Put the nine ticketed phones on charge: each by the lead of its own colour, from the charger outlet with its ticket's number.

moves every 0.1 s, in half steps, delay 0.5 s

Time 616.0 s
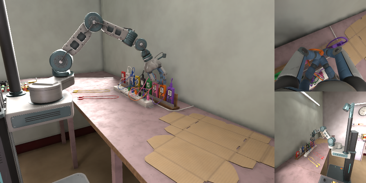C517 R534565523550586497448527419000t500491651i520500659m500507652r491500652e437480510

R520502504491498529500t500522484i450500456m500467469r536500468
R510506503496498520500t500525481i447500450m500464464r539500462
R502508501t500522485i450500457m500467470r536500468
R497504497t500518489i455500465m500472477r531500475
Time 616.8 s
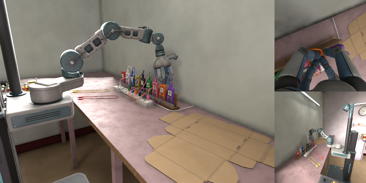C517 R539565523518598489445500417000t500491651i520500659m500507652r491500653e460491512

R490500493t500520487i453500463m500470475r532500473
R490500493t500523483i450500456m500466469r536500467
R490500491t500526480i447500450m500463464r539500462
R490500491m500464464
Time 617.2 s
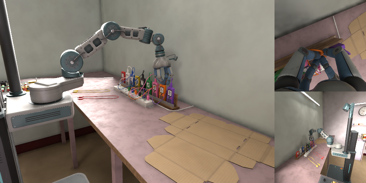C517 R538565523518598489445501416000t500490652i521500659m500507652r490500653e459490511

hold
hold
R488500490
R486500490
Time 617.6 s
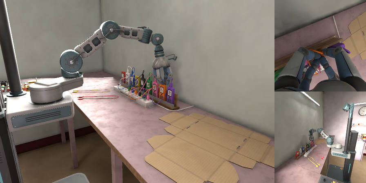C517 R538565523519598489445501416000t500490652i520500659m500507652r490500653e458489511

R484500489
R483500487
R486500490
R493500494
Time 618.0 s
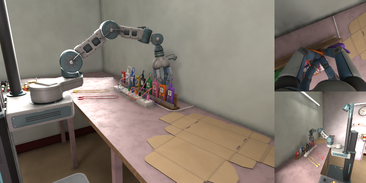C517 R538565523519598489446501416000t500490652i520500659m500506652r491500653e457489511

R495496494
R495490496498502501500
R487490496497502495500
R484494504498502487500t500523483i449500454m500466468r537500465
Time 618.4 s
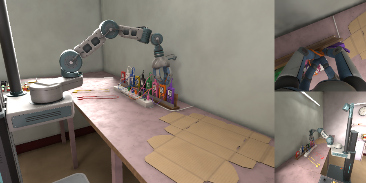C517 R537565522519598490446502416000t500489653i520500659m500506652r491500653e457488511

R482500505497502482500t500519488i454500463m500472475r532500473
R482502503497500482500t500514491i460500471m500478482r526500480
R489502501t500509495i467500479m500484489r519500487
Rt500508496i469500481m500487491r517500489
